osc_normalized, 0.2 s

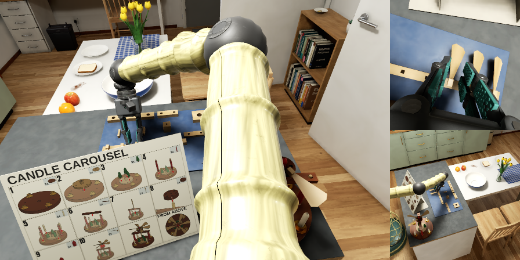R 792 -21 83, -46 -2 -89, -3 100 0, 26. Base. Camera 158 -214 698, 73 -3 -69, -8 -100 -4

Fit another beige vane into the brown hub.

[0.000, 0.006, -0.108, 0.000, 0.000, 0.000, 0.53, 0.000, 0.000, 0.000]
